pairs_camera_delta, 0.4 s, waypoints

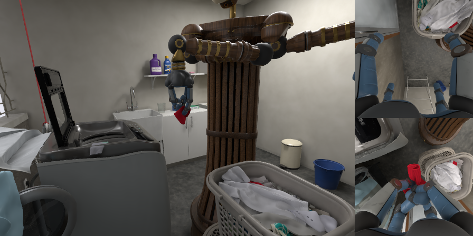R 15 -34 842, 5 98 21, 76 10 -64, 4, tips 0 -5 175, -16 0 150, 0 19 182, 25 0 113. L 643 -124 513, 4 97 22, -94 -4 35, 195, tips 0 110 179, 110 0 179, 0 -110 179, -110 0 179. Camera 1328, -4 -97 -22

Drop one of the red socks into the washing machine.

R: position x=-124 y=-45 z=+62 rotation rx=+0.4 ry=+0.0 rz=+0.4 grip=-4 thumb thumb_x=+0 thumb_y=+5 thumb_z=-3 index index_x=-3 index_y=+0 index_z=-3 middle middle_x=+1 middle_y=-13 middle_z=-6 ring ring_x=+1 ring_y=+0 ring_z=+1 | L: position x=+0 y=+0 z=+0 rotation rx=-0.1 ry=+0.0 rz=+0.0
